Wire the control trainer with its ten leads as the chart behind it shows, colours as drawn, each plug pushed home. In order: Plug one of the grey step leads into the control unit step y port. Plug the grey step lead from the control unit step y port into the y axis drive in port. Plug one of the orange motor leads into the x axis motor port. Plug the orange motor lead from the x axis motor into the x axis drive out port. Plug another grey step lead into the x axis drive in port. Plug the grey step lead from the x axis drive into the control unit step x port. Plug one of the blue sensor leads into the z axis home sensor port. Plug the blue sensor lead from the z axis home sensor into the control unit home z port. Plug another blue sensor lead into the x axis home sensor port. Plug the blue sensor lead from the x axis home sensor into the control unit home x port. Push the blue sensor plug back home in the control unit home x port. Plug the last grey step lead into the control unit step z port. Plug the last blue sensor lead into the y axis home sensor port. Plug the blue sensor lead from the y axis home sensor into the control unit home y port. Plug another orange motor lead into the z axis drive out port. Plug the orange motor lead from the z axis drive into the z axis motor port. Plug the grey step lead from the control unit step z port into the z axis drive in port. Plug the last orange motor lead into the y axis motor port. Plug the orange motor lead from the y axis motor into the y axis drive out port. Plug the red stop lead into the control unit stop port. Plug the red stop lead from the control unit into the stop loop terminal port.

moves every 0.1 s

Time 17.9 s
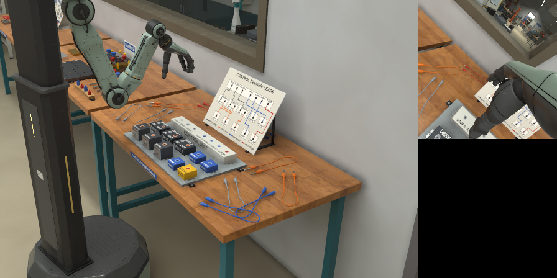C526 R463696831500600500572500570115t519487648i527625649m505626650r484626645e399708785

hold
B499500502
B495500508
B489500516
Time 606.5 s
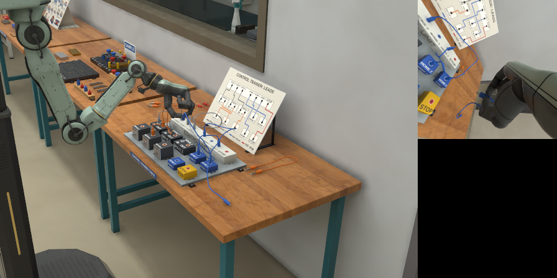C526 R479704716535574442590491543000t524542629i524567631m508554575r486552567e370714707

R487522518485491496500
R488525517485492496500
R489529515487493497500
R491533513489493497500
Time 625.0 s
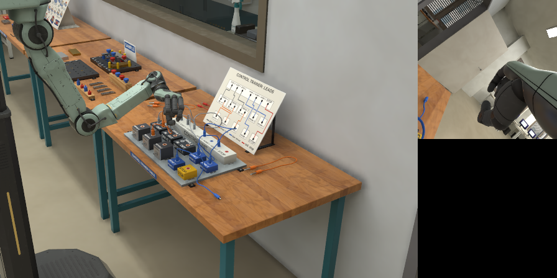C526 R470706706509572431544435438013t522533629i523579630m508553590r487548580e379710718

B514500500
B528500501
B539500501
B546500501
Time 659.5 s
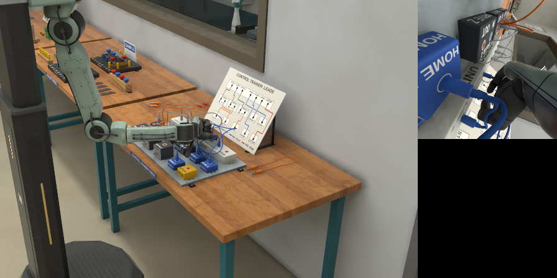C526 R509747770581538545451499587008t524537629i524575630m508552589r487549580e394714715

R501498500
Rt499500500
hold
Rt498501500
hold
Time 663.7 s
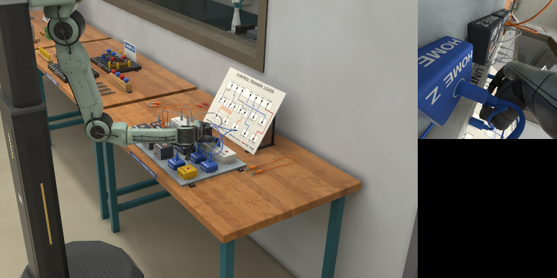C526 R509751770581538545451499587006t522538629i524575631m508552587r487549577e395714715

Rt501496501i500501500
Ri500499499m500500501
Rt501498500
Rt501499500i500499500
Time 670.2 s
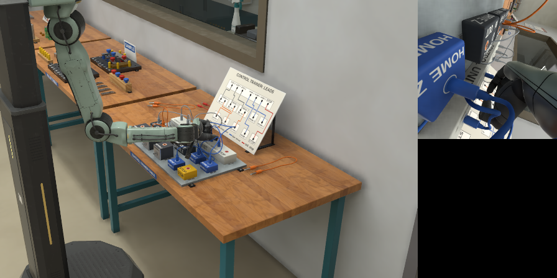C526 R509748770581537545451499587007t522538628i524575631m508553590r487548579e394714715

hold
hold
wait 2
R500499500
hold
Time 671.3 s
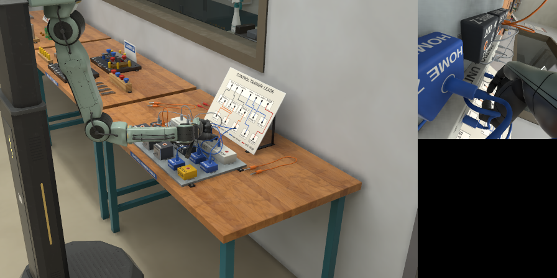C526 R509748770581537545451499587007t522538628i524575631m508553590r487548579e394714715

hold
hold
R500500499
R499499499
Rt500499500
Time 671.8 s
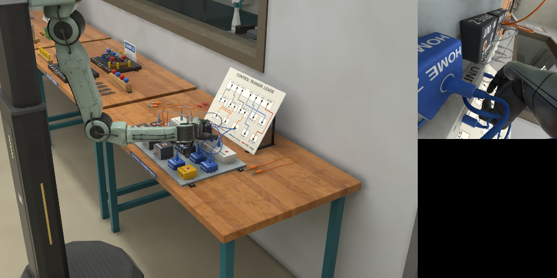C526 R509747770581537545451499587006t522539628i524575631m508553590r487548579e394714715

hold
hold
R496499497
R491497494
R488494490
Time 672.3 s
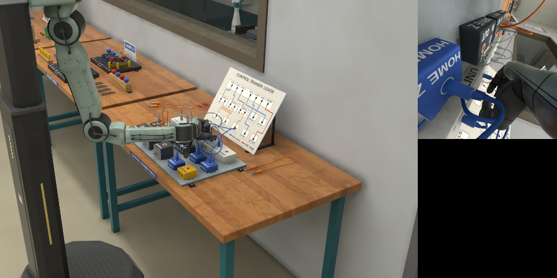C526 R507747768581538545451499587006t522538628i524575631m508553590r487548579e392715715

R487490488
R488485485
R489480484
R491474483t500500501
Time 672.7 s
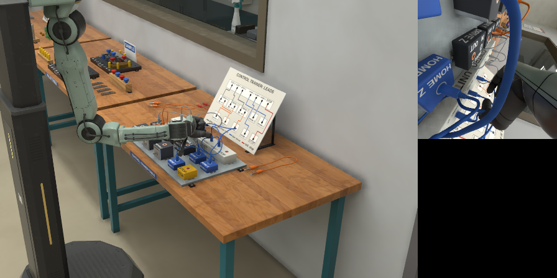C526 R502740762581537545451499587006t522538628i524575631m508553590r487548579e387716714

R493469484
R495465487
R497464490
R499471494
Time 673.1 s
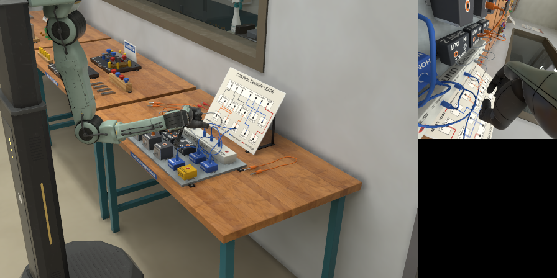C526 R499726756581538545451499587006t522538629i524575631m508553590r487548579e386716713

R500481497
R501490499
R501496500
hold
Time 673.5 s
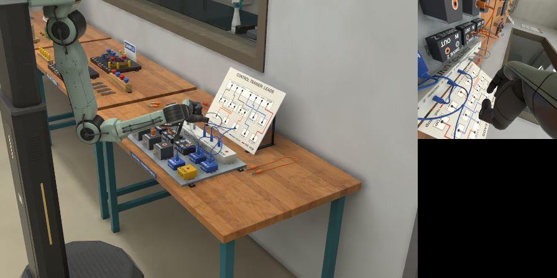C526 R499720755581538545451499587006t522538629i524575631m508553590r487548579e387715713

hold
R502504499499501501500t500498500i500501500
R506510498499501502500
R510519496498502504500
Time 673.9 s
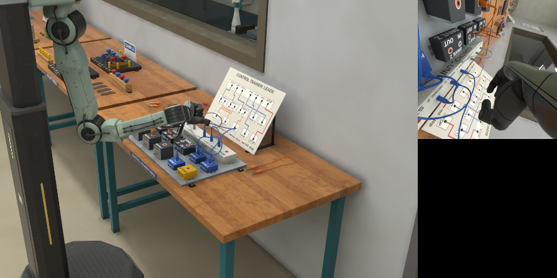C526 R501723754580540544452499588008t522537629i524576631m508553590r487548579e388715713

R514526494497503505500
R515528495497503505500
R513528497497502505500
R510526499
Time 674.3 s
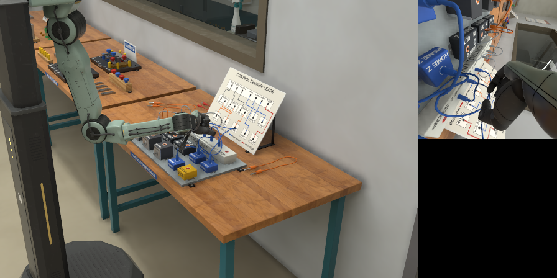C526 R507736753579547540455500589009t522536629i524576631m508553590r487548579e393715712

R508524501499501501500
R508520503
R509516505
R510512505
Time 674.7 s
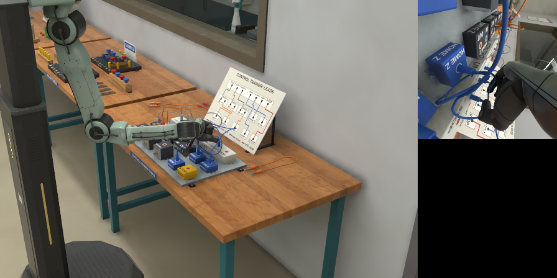C526 R511745754579548539456500590009t522536629i524576631m508553590r487548579e396714712

R510508505
R509505504
R508503504
R507502504
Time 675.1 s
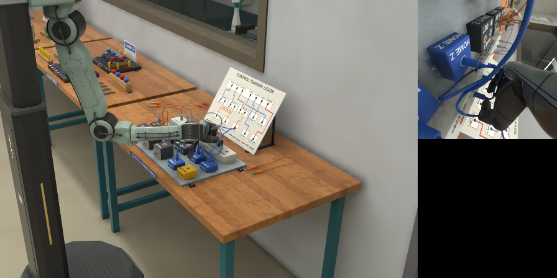C526 R515747756579548539456500590009t522536629i524576631m508553590r487548579e400713713

R507501503
R505500502
R503500502
hold
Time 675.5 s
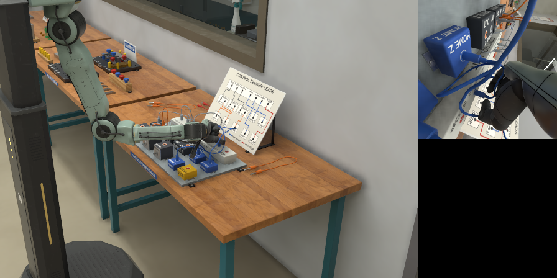C526 R517747757579548539456500590009t522536629i524576631m508553590r487548579e402712713

R501500500
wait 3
Rt500504500i500496500
Rt500505500i500495500
Rt500505500i501495500
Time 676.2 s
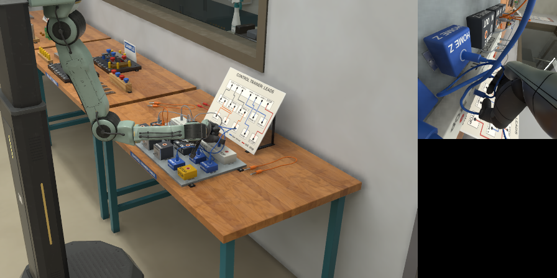C526 R517747757579548539456500590003t522540629i524572631m508553589r487548579e402712713

Ri501494500
Rt500502500i501495500
Rt500502500i500494500
Rt500503500i500494500
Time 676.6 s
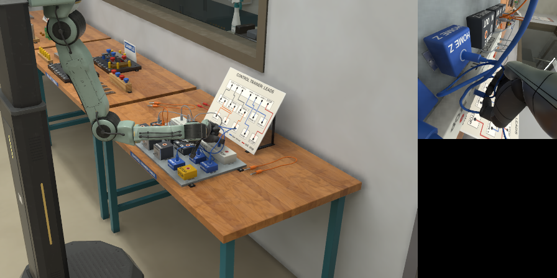C526 R517747757579548539456500590000t522543629i525566631m508553589r487548579e402712713

Rt500504500i500499500
Rt500503498i501496498
Rt501510495i502489494m500500497r500501497
Rt502516491i503483490m500500496r500500496
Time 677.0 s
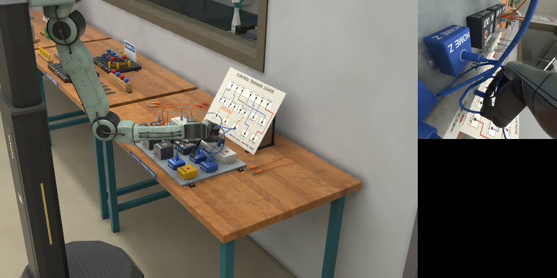C526 R517747757579548539456500590000t522544629i525565632m508553588r487549578e402712713

Rt503518490i504482488m500500496
R500501500i504482488m500500496r500500497
R499502499m500500496r500500497
R499504499m500500496r500500497
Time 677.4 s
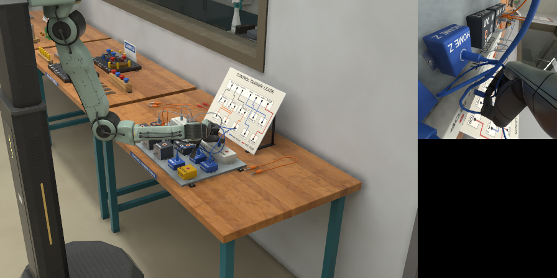C526 R517747757579547539456500590000t522546628i525565632m508553582r487549574e402712713

R499507499m500500496r500501497
R498509499m500500496r500501497
R498510499
R498512499m500501497r500501497
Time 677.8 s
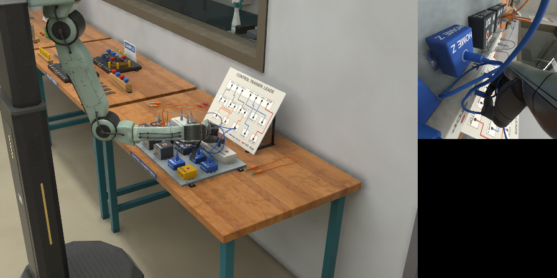C526 R517748757579547539456500590000t521546628i525565632m508553578r487549570e402712713

R498513499
hold
Rr500502499
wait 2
R499512500t504514492i503484489r500499501
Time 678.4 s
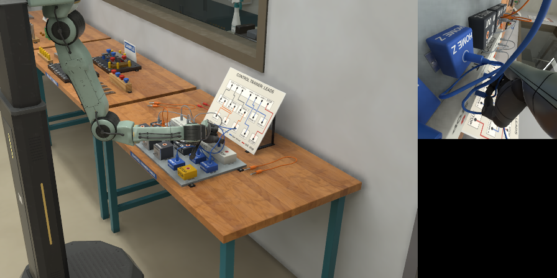C526 R517748757579547539456500590000t520546628i525565632m508554576r487552568e402712713

R499511500t503505496i501494494m500499505r500498505
R499509499t502494501i499506498m500497510r500499507
R499506499t502490502i498510499m500500508r500498509
R499503500t503490503i499510501m500500505r500498508
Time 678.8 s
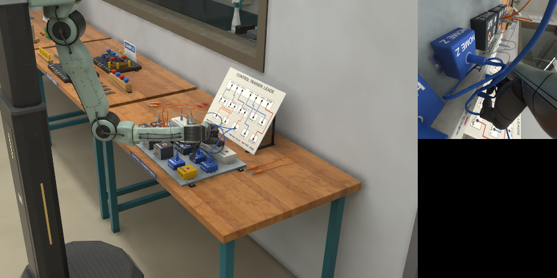C526 R517749757579548539456500590004t522539629i524573630m508552585r487549577e402713713

R501496500t501493501i499507501m500501504
R500495500t500498500i500502500m500500506
R498495499t500501499i500499500m500501506
R494495497m500501505
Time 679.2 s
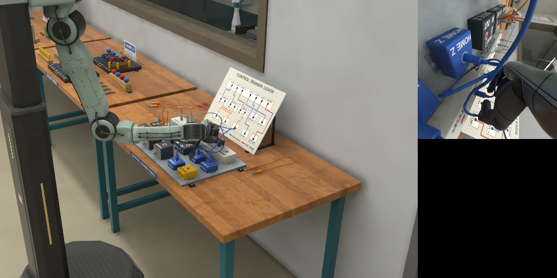C526 R516747756579548539456500590009t522536629i524577631m508553591r487548580e401713713

R490494495m500501501
R487490493500500500500m500500498
R485487492
R483484490500499501500
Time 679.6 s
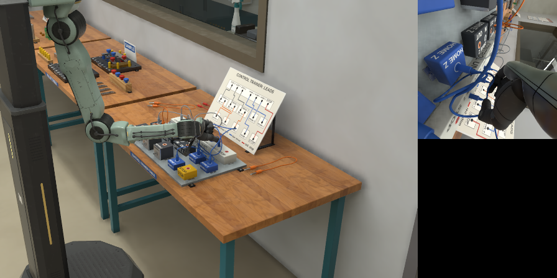C526 R510742753579548539456500590008t522537628i524576631m508553590r487548580e396714712

R481483487499498501500
R479483482499497502500
R477484477499495503500
R479489473498495503500
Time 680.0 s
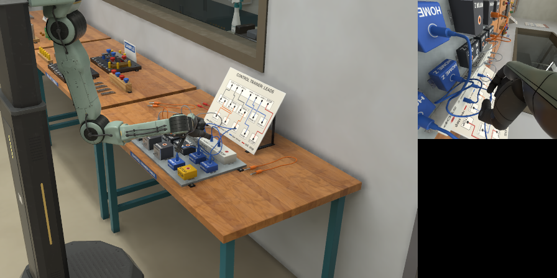C526 R500735744575551542451500587008t522537628i524576631m508553590r487548580e392715711

R483494469498495503500
R488499465499495503500
R492504463499495503500
R497510467499496502500
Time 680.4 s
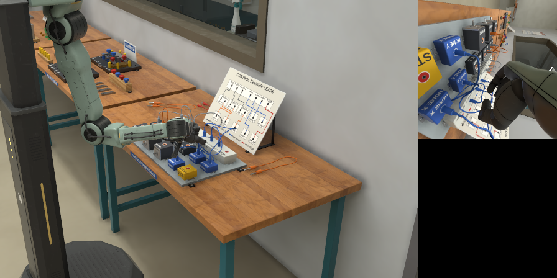C526 R495735729570554546445500583008t522537628i524576631m508553590r487548580e394714708

R503515472499498501500
R508519478499499501500
R511521483
R512520490
